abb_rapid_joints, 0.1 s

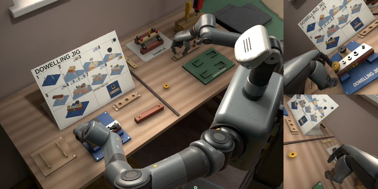R joints -27 63 21 135 55 -67 23, 443 -399 124, 0 0 -100, 100 5 0, 14, tips 17 25 123, 25 67 125, 6 44 75, -13 40 67. L joints 89 84 -114 121 49 -27 59, 570 226 84, 0 0 -100, -92 38 0, 21, tips 16 -20 123, 26 -72 125, 6 -44 75, -13 -40 66. Torso joints 656. Base. Camera 56 770 1226, 29 -58 -76, -89 -46 1
T_ROB_R: MoveAbsJ [-26.7,63.2,21.0,135.3,55.4,-66.8,23.3], vmax, fine, tool0;
T_ROB_R: g_MoveTo 13.7;
T_ROB_R: Set_thumb [16.8,25.5,123.2];
T_ROB_R: Set_index [25.3,67.1,124.8];
T_ROB_R: Set_middle [5.6,44.1,74.5];
T_ROB_R: Set_ring [-13.1,40.1,66.5];
T_ROB_L: MoveAbsJ [89.4,84.4,-114.1,120.9,48.8,-27.2,59.2], vmax, fine, tool0;
T_ROB_L: g_MoveTo 21.0;
T_ROB_L: Set_thumb [16.4,-20.4,123.5];
T_ROB_L: Set_index [25.8,-72.1,125.0];
T_ROB_L: Set_middle [5.6,-43.6,74.6];
T_ROB_L: Set_ring [-13.1,-39.9,66.3];
Set_torso [655.6];
Set_base [0.0,0.0,0.0];

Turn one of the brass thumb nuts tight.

T_ROB_R: MoveAbsJ [-27.0,63.0,21.4,135.5,55.6,-66.8,23.0], vmax, fine, tool0;
T_ROB_R: g_MoveTo 13.6;
T_ROB_R: Set_thumb [17.0,24.7,123.1];
T_ROB_R: Set_index [25.6,66.7,124.8];
T_ROB_R: Set_middle [5.6,43.9,74.1];
T_ROB_R: Set_ring [-13.3,40.1,66.1];
T_ROB_L: MoveAbsJ [90.2,84.3,-114.4,123.9,45.2,-29.1,63.5], vmax, fine, tool0;
T_ROB_L: g_MoveTo 20.8;
T_ROB_L: Set_thumb [16.5,-20.3,123.5];
T_ROB_L: Set_index [25.6,-71.8,124.9];
T_ROB_L: Set_middle [5.6,-43.6,74.2];
T_ROB_L: Set_ring [-13.2,-40.2,66.0];
Set_base [-0.1,0.0,0.0];
